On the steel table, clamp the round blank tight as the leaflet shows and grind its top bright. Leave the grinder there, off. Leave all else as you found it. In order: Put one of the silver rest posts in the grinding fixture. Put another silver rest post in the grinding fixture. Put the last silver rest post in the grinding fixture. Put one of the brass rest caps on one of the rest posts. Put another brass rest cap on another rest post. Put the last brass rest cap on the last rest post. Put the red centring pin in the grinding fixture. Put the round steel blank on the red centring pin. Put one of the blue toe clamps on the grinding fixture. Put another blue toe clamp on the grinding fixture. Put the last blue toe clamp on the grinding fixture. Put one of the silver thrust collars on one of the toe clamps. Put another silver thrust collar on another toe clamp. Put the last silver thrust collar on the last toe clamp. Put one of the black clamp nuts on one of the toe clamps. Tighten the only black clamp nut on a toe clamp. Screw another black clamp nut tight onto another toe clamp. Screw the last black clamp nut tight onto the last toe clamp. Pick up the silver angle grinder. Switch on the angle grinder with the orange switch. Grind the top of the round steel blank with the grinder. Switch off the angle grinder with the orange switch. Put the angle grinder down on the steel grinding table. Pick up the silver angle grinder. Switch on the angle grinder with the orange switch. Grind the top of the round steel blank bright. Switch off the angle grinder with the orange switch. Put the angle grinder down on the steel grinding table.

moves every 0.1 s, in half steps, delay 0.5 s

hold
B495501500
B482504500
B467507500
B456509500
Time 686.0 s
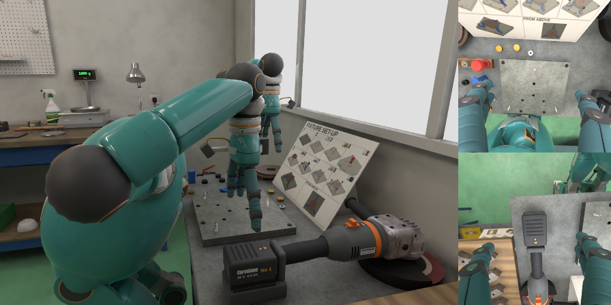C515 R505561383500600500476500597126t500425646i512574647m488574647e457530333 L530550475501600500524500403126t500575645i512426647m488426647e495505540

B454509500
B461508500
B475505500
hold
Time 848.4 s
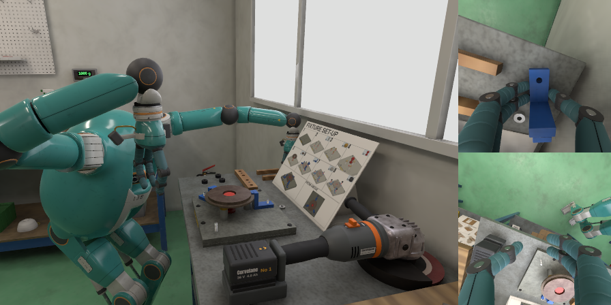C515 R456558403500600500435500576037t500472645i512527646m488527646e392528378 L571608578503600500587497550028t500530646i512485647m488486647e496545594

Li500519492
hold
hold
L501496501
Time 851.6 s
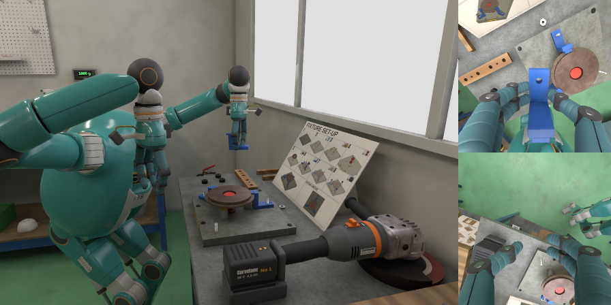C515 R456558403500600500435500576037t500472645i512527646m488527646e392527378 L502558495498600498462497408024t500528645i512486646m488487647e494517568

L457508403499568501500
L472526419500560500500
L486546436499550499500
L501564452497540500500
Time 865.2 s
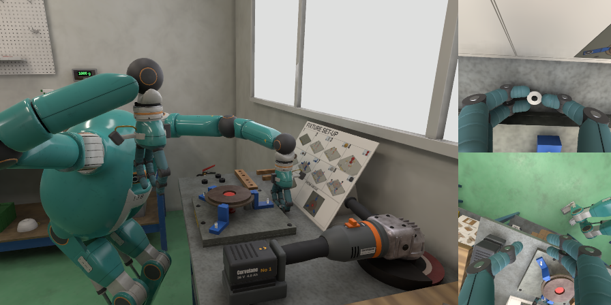C515 R456558403500600500435500576037t500472645i512527646m488527646e392527378 L543613484500600500523500403015t500518629i512485630m488487630e497549542

L500492500t500493497i500506497m500506497
L500480500
L496466501500504500500t500493497i500507497m500507497
L486446502500510500500
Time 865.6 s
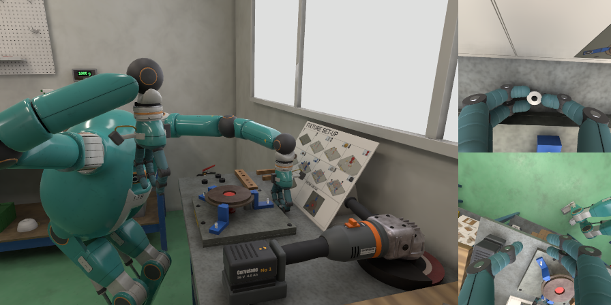C515 R456558403500600500435500576037t500472645i512527646m488527646e392527378 L543613484500600500523500403014t500518629i512485630m488487630e497549542

L477428502500514500500
L467412503500520500500i500507496
L457406505500526500500
L443418507500530500500
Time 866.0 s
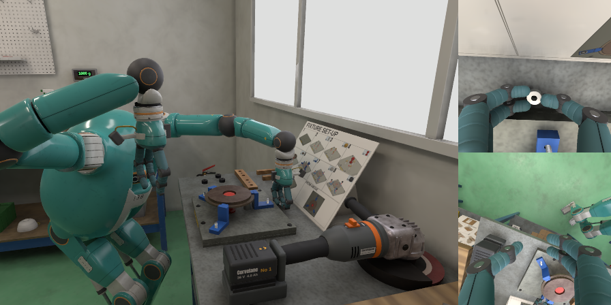C515 R456558403500600500435500576037t500472645i512527646m488527646e392527378 L543610484500600500523500403013t500517629i512486631m488487630e497548542

L429438509500532500500
L412466512501538501500
L396488513500542503500
L391498513500542503500
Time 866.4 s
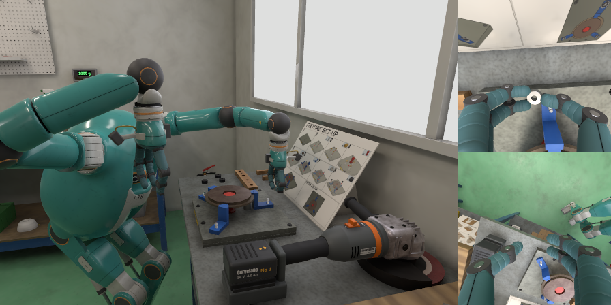C515 R456558403500600500435500576037t500472645i512527646m488527646e392527378 L537593485500600500510500401013t500517629i512486631m488487631e498540547

L389500514501542501500e499488531
L389502514501542501500e498488521
L391504513501542501500e498492513
L402516510500540503500e500500503
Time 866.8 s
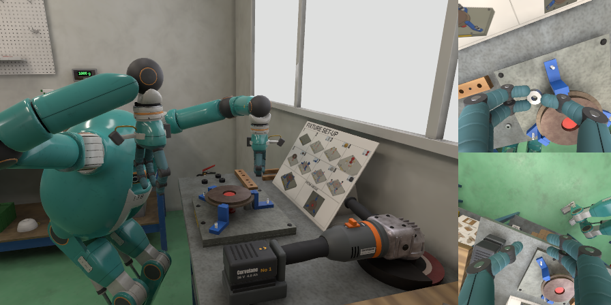C515 R456558403500600500435500576037t500472645i512527646m488527646e391527378 L517582487501600500479500402013t500517629i512486631m488487631e498531559

L415530509500536503500
L430544508500530503500
L445550506501524501500
L463540505500516500500
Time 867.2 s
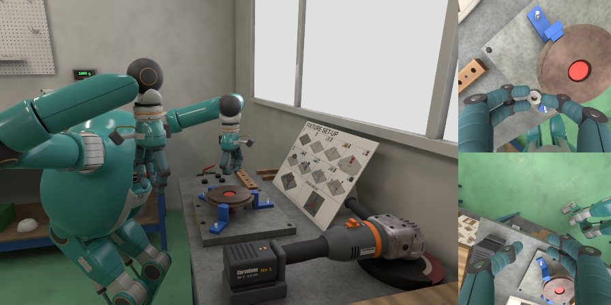C515 R456558403500600500435500576037t500472645i512527646m488527646e392528378 L493582490501600500450501414013t500517629i512486631m488487631e498529564

L476524504499510501500
L489512503
L497508500
hold
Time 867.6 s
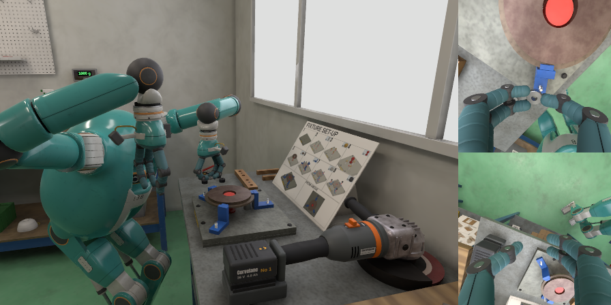C515 R456558403500600500435500576037t500472645i512527646m488527646e392528378 L477590492501600500431501428013t500517629i512486631m488487631e498532563

hold
hold
L501506499504500499500
L502512496509500495500
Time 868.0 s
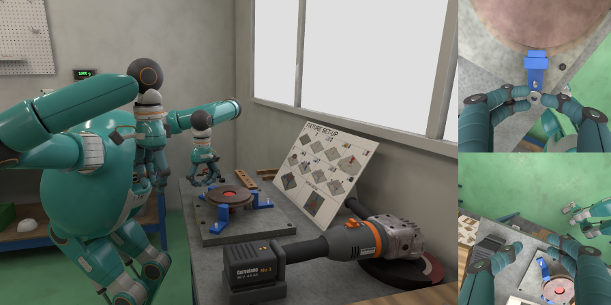C515 R456558403500600500435500576037t500472645i512527646m488527646e392528378 L474594492500600500428500431013t500517629i512486631m488487631e499534562

L503516494510500493500
L503518494510500493500
L502518496
L500516497503500497500
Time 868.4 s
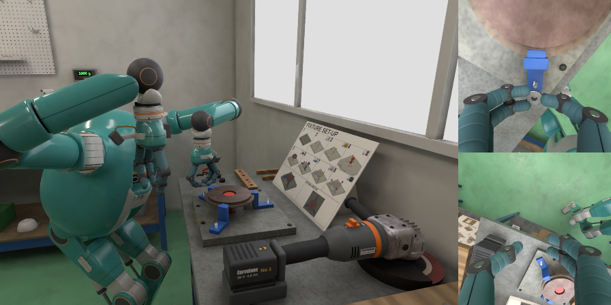C515 R456558403500600500435500576037t500472645i512527646m488527646e392528378 L474594492500600500428500431013t500517629i512486631m488487631e499534562

L500516500
L500518500
L500520500
L500520500t500494498i500508495m500507496
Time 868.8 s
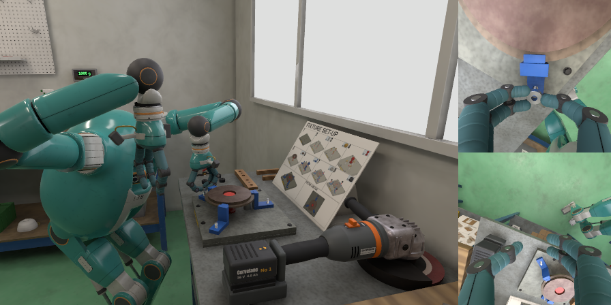C515 R456558403500600500435500576037t500472645i512527646m488527646e392528378 L475599491505600507428508431013t500517629i512486631m488487631e498535556

L500514500
hold
hold
Lt500495499i500506496m500506497
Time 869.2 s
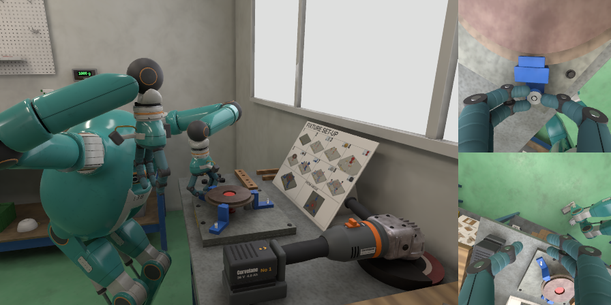C515 R456558403500600500435500576037t500472645i512527646m488527646e392528378 L475602491505600508428510431013t500517629i512486631m488488631e499536555

L500506500501500501500t500498500i500502499m500502499
Lt500501500i500499500m500499500
Lt500503500i500498500m500498500
Lt500504500i500497500m500497500
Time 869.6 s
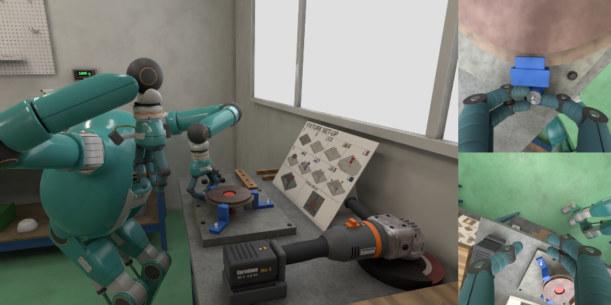C515 R456558403500600500435500576037t500472645i512527646m488527646e392528378 L475603491505600508428509431013t500517629i512485631m488487631e499538555

Lt500506501i500495500m500495500
Lt500507502i500494501m500492500
Lt500507503i500494501m500492500
Lt500503502i500495501m500493500
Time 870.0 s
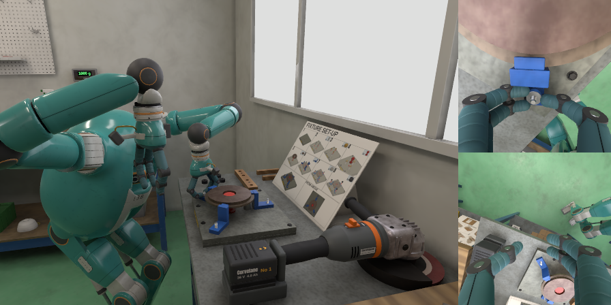C515 R456558403500600500435500576037t500472645i512527646m488527646e392528378 L475604491505600508428509431015t500517628i512485630m488486631e499538555

Lt500499501
Lt500497500i500496502m500498501
L501494501m500502500
L501482501
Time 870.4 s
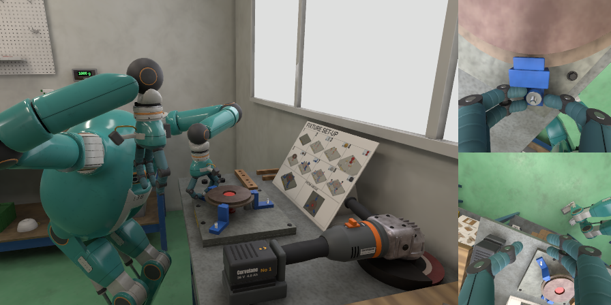C515 R456558403500600500435500576037t500472645i512527646m488527646e392528378 L475604491505600508428509431024t500523629i512481630m488481630e499538555

L501464504i500499501m500503500
L501450513499500501500t500503500i500499500m500499500
L502448537496500501500e497468547
L503458561494500503500i500500499e499476575
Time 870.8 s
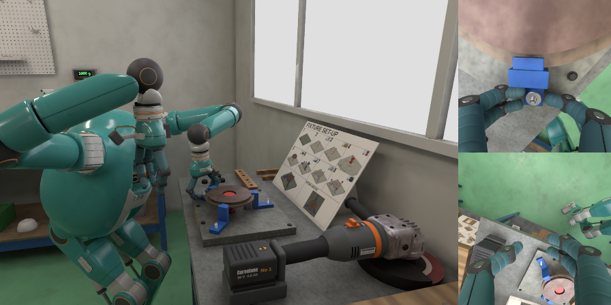C515 R456558403500600500435500576037t500472645i512527646m488527646e392528378 L475604491505600508428509431028t500523630i512479630m488476631e499538555

L502484578493500504500e499492595
L503512582494500506500
L503536564494500506500
R500500500 L502550542496498504500
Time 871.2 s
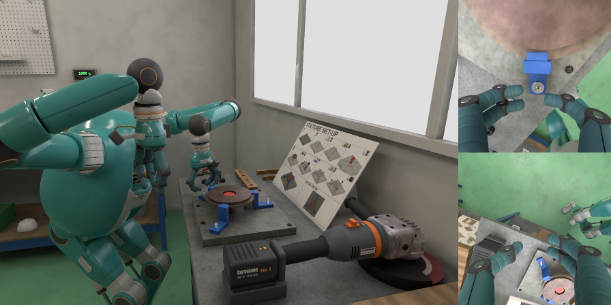C515 R456558403500600500435500576037t500472645i512527646m488527646e392528378 L475596493504600507428508431029t500523630i512476631m488478631e499534557

L501544524
L500528511499500501500
L500514503
L501506501
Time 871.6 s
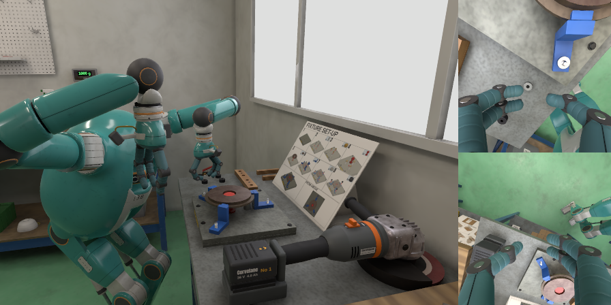C515 R456558403500600500435500576037t500472645i512527646m488527646e392528378 L475594509502600502428502431031t500525630i512476630m488476631e498532577

L500504500
hold
hold
hold
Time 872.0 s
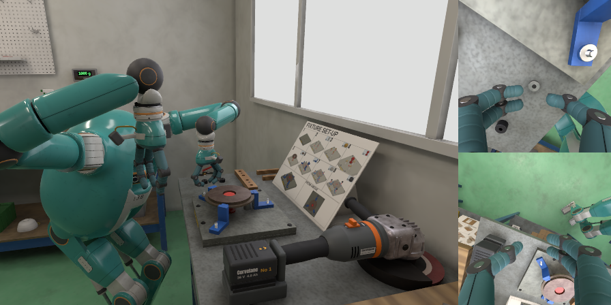C515 R456558403500600500435500576037t500472645i512527646m488527646e392528378 L475602514500600500428500431031t500525630i512476630m488476631e498538585

L500510500
L500524500
L499538501
L499544501501500499500
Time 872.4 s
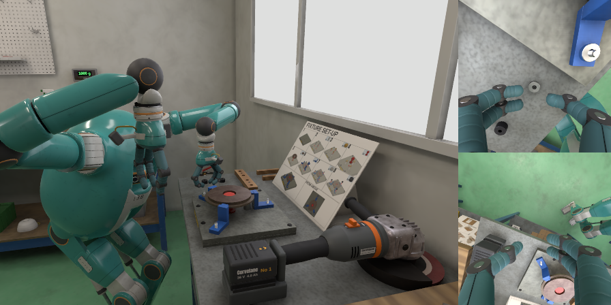C515 R456558403500600500435500576037t500472645i512527646m488527646e392528378 L475603514500600500428500431031t500525630i512476630m488476631e498539585

L500538500e503514492
L500524500500500500500
L500510500
hold
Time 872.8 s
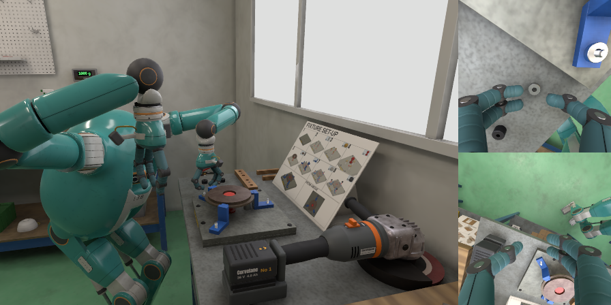C515 R456558403500600500435500576037t500472645i512527646m488527646e392528378 L475606514500600500428500431031t500525630i512476630m488476631e498540585

Lt500495500i500504500m500504500
hold
Lt500495500i500504500m500504500
Li500504501m500504501
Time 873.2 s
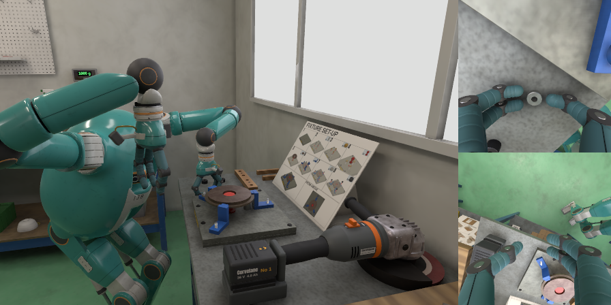C515 R456558403500600500435500576037t500472645i512527646m488527646e391527378 L475613514500600500428501431031t500525629i512476630m488477630e499544584

Lt500498501i500504501m500504501
Li500504501m500504501
Lt500497500i500504500m500505500
Lt500497500i500505500m500505500
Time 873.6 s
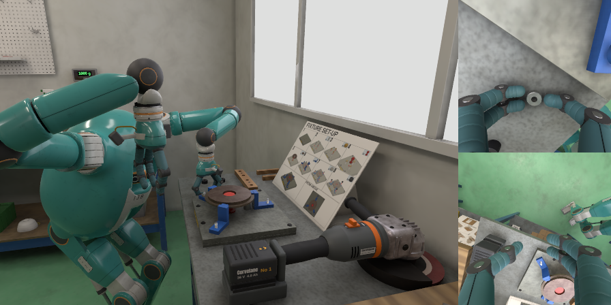C515 R456558403500600500435500576037t500472645i512527646m488527646e391527378 L475613514500600500428500431024t500521629i512479630m488480630e499544584

Lt500499500i500505500m500505500
Lt500501500i500499500m500500501
Lt500499499i500500499m500501499
Lt500497499i500501499m500501499
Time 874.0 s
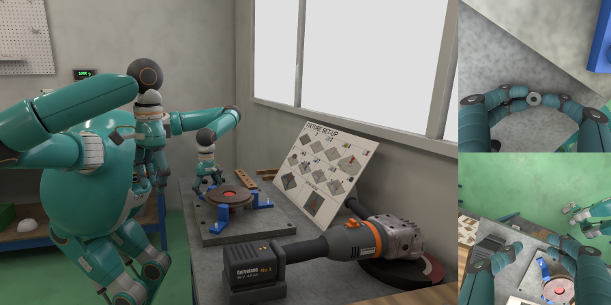C515 R456558403500600500435500576037t500472645i512527646m488527646e391527378 L475613514500600500428500431018t500519629i512484630m488484630e499544584

Lt500496499m500502499
hold
hold
L500500500t500496499i500504499m500504499
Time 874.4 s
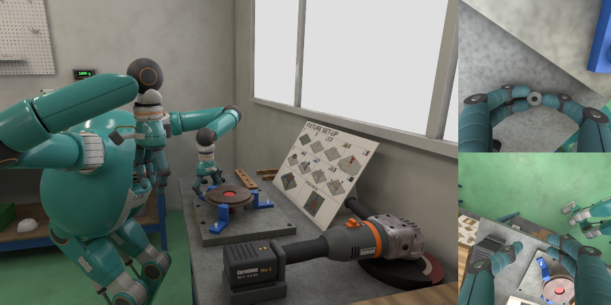C515 R456558403500600500435500576037t500472645i512527646m488527646e391527378 L475613514501600500428501431015t500519629i512486630m488486631e499544584

L500494500t500493497i500506498m500506498
L500482500
L501466499500498500500t500493497i500507497m500507497
L507446496500494500500
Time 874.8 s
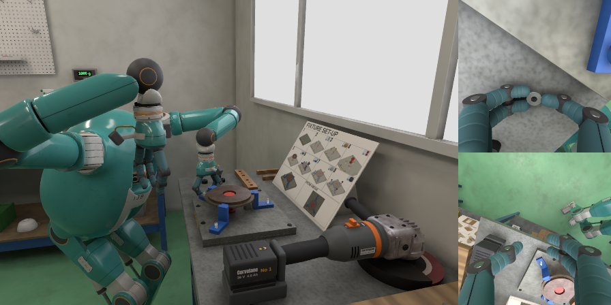C515 R456558403500600500435500576037t500472645i512527646m488527646e391527378 L475613514500600500428501431014t500517629i512486630m488486630e499544584

L513426490500488500500
L517410486500482500500
L520398484500480500500e487442493
L523394484500478500500e485438493
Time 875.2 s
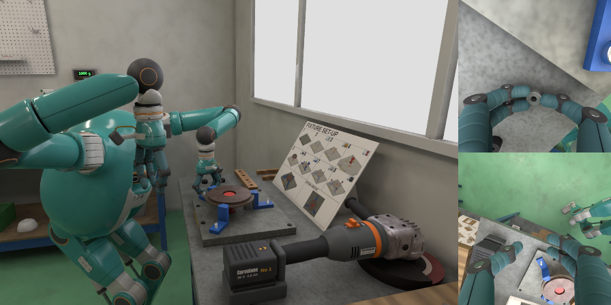C515 R456558403500600500435500576037t500472645i512527646m488527646e391527378 L475610514500600500428500431013t500516628i512486631m488486631e499543584

L525396482501478501500
L535414473501474501500
L549438462500470500500
L568466449501466499500
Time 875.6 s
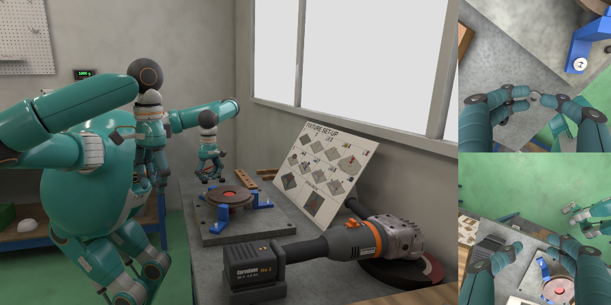C515 R456558403500600500435500576037t500472645i512527646m488527646e391527378 L479590511500600500437500422013t500516628i512486631m488486631e497531584

L581488440501464499500
L585498433500462500500
L588502433499460499500
L588504433500460497500
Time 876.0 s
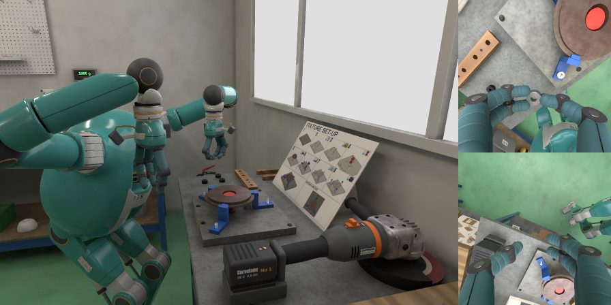C515 R456558403500600500435500576037t500472645i512527646m488527646e392527378 L485572507500600500451500413013t500516628i512486631m488486631e495524581

L585510436500462497500
L572526445500466497500
L556544458500472497500
L540562470500478497500e498526463
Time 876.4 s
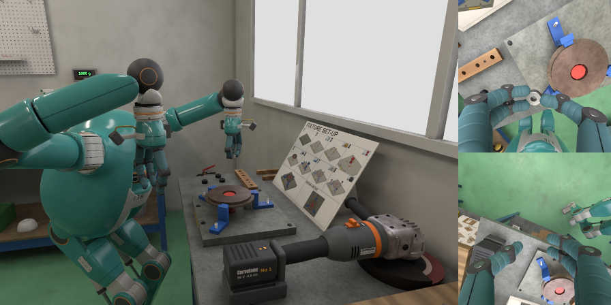C515 R456558403500600500435500576037t500472645i512527646m488527646e392527378 L505569492499600501481500402013t500516628i512486631m488486631e496523564

L530574477499480499500t500495499i500508496m500508496
L526576481499482499500
L523572484499484499500
L516550488499488499500
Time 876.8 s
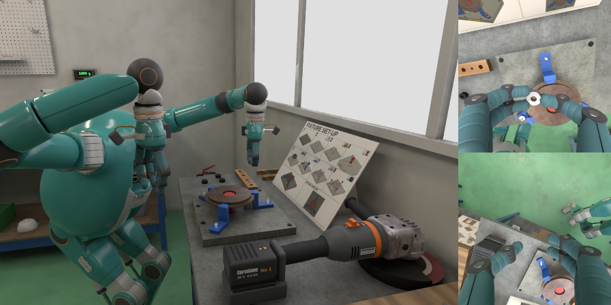C515 R456558403500600500435500576037t500472645i512527646m488527646e392527378 L520573481499600501505501400013t500516628i512486631m488486631e495526551

L509528492499492499500
L504514496
L501508499
L500504500
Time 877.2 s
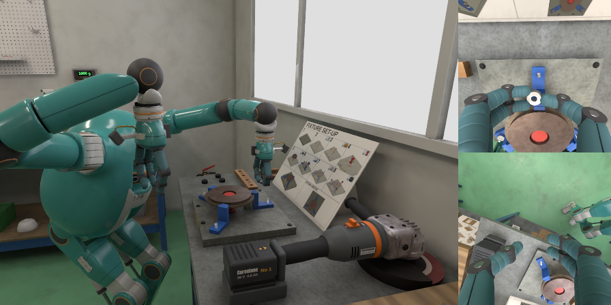C515 R456558403500600500435500576037t500472645i512527646m488527646e392527378 L526588476499600501519501402013t500517629i512486631m488487631e495533543

hold
hold
hold
L504504502504500502500
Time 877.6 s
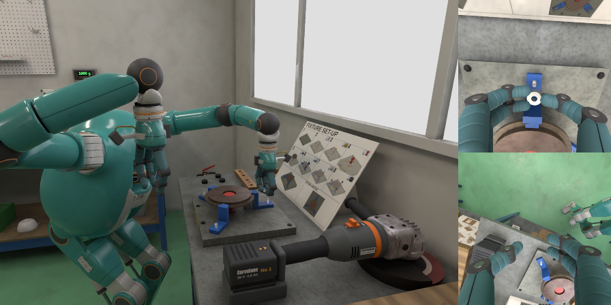C515 R456558403500600500435500576037t500472645i512527646m488527646e391527378 L528594475500600500524500403013t500517629i512486631m488487631e495537541

L507510502510500502500
L507516502511500503500
L507516502511500503500
L504516502508500503500
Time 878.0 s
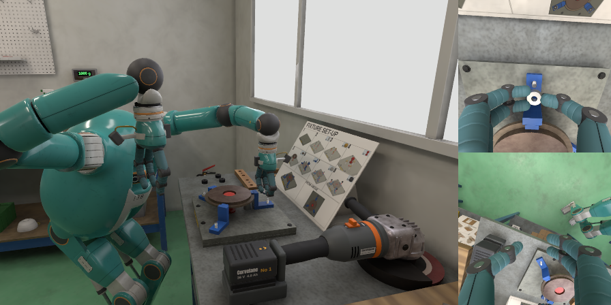C515 R456558403500600500435500576037t500472645i512527646m488527646e391527378 L528595475500600500524500403013t500517629i512486631m488487631e495538541

L500516500
L500516500501500499500
L500518500
L500520500
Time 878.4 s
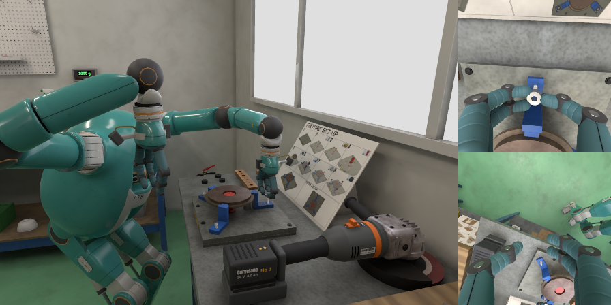C515 R456558403500600500435500576037t500472645i512527646m488527646e391527378 L530597475498600508524508403013t500517629i512486631m488487631e493540535

L500520500
L500514500
hold
hold
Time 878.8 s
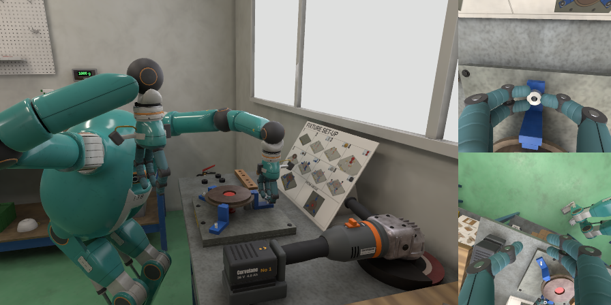C515 R456558403500600500435500576037t500472645i512527646m488527646e391527378 L530600475498599510524510403013t500517629i512486631m488487631e493541533

Lt500496499i500506497m500506497
Lt500499500i500502499m500502499
Lt500501500i500499500m500499500
Lt500502500i500498500m500498500
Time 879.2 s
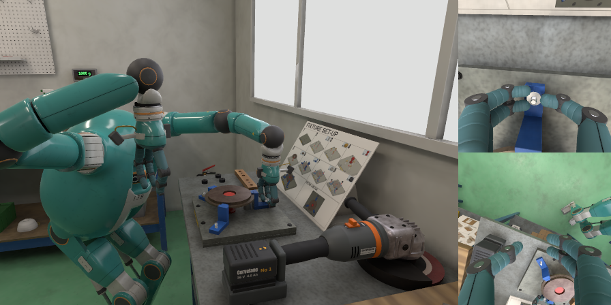C515 R456558403500600500435500576037t500472645i512527646m488527646e391527378 L530603475498600510524510403012t500516628i512486631m488487631e493543534

Lt500504501i500496500m500497500
Lt500505501i500495500m500496500
Lt500507502i500493500m500493500
Lt500507503i500495500m500493500
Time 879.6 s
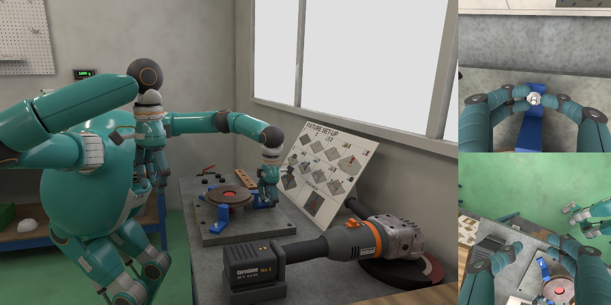C515 R456558403500600500435500576037t500472645i512527646m488527646e391527378 L530603475498600510524510403013t500517628i512486631m488486631e493543534

Lt500507503i500498500m500496500
Lt500507503m500499500
L500502500m500501500
L500490500t500499501
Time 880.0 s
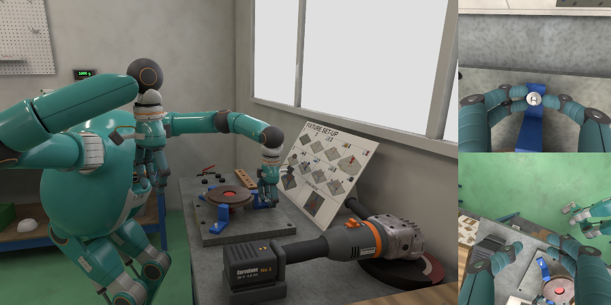C515 R456558403500600500435500576037t500472645i512527646m488527646e391527378 L530604475498599510524510403021t500520627i512481631m488482631e493543534

L500474503t500496500
L498458510500494500500t500496499
L494450525500482500500t500500499i500497500m500497500
L484452559499462501500
